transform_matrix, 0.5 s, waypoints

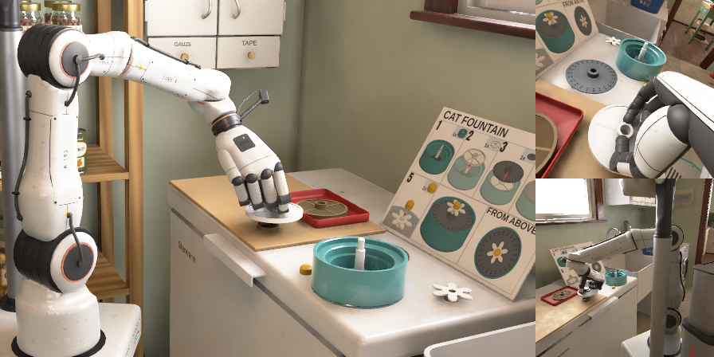R 453 259 54, 29 14 -95, 45 -90 0, 11, tips 24 43 154, 25 87 156, 9 61 97, -14 57 87, -30 57 79. Base. Camera 441 -1340 596, 0 96 -28, 100 2 4
matrix: 0.847 0.446 0.289 0.453 0.422 -0.895 0.142 0.259 0.322 0.002 -0.947 0.054; gripper: 0.011; thumb: 0.024 0.043 0.154; index: 0.025 0.087 0.156; middle: 0.009 0.061 0.097; ring: -0.014 0.057 0.087; little: -0.030 0.057 0.079
base: 0.000 0.000 0.000

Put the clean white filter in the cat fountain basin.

matrix: 0.847 0.446 0.290 0.512 0.423 -0.895 0.142 0.161 0.323 0.003 -0.947 0.100; gripper: 0.000; thumb: 0.025 0.049 0.153; index: 0.026 0.082 0.154; middle: 0.009 0.062 0.091; ring: -0.015 0.059 0.081; little: -0.030 0.059 0.074
